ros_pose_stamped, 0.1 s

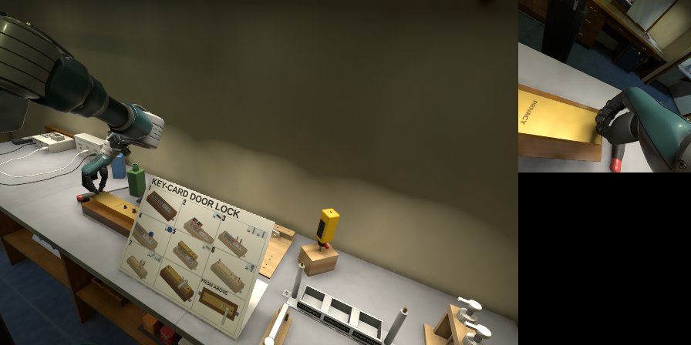R 361 167 94, -4 -1 -100, -94 33 3, 0, tips 15 39 124, 24 53 126, 6 55 125, -10 41 60, -21 41 54. Base. Camera -179 -702 637, 84 33 -42, 41 -91 11
pose: {position: {x: 0.3612, y: 0.1670, z: 0.0936}, orientation: {x: 0.580, y: -0.814, z: -0.005, w: 0.018}}
gripper: {position: 0.0000}
thumb: {thumb_x: 0.0150, thumb_y: 0.0392, thumb_z: 0.1243}
index: {index_x: 0.0243, index_y: 0.0529, index_z: 0.1256}
middle: {middle_x: 0.0062, middle_y: 0.0547, middle_z: 0.1249}
ring: {ring_x: -0.0097, ring_y: 0.0412, ring_z: 0.0602}
little: {little_x: -0.0211, little_y: 0.0408, little_z: 0.0545}
base: {forward: 0.0000, left: 0.0000, turn_left: 0.000}

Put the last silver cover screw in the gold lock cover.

pose: {position: {x: 0.3612, y: 0.1673, z: 0.0937}, orientation: {x: 0.580, y: -0.814, z: -0.005, w: 0.018}}
thumb: {thumb_x: 0.0144, thumb_y: 0.0424, thumb_z: 0.1230}
index: {index_x: 0.0235, index_y: 0.0513, index_z: 0.1245}
middle: {middle_x: 0.0062, middle_y: 0.0534, middle_z: 0.1243}
ring: {ring_x: -0.0098, ring_y: 0.0412, ring_z: 0.0602}
little: {little_x: -0.0212, little_y: 0.0401, little_z: 0.0543}
base: {forward: -0.0001, left: -0.0001, turn_left: 0.000}
